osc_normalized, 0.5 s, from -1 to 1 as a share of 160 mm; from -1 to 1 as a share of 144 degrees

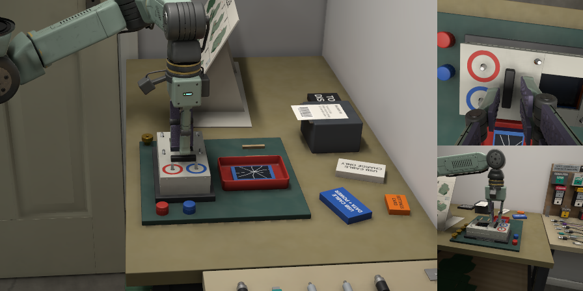R 499 -381 107, 0 0 -100, 30 96 0, 22. Camera -84 -1502 767, 45 76 -47, 87 -50 2

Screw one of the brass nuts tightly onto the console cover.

[0.108, 0.454, 0.082, 0.000, 0.000, 0.422, 0.44]
